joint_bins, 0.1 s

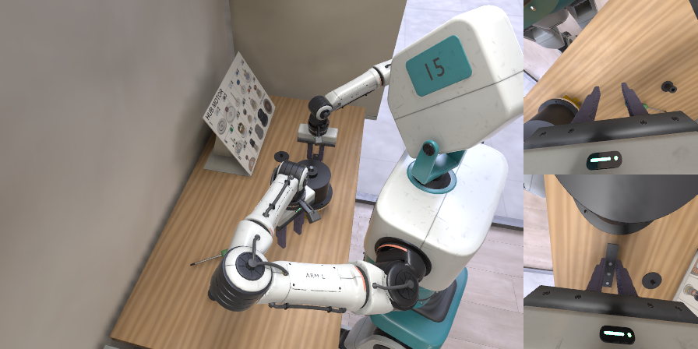R joints 103 45 -115 104 -85 73 -54, 453 -223 51, 0 0 -100, 94 35 0, 24. L joints 124 42 -113 128 111 -76 66, 330 150 161, 0 0 -100, 22 98 0, 52. Torso joints 378. Base. Camera 54 625 1052, 40 -52 -75, -82 -57 -4

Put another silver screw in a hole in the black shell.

126 128 127 128 126 126 129 48 128 128 128 128 128 128 128 103 128 128 128 128
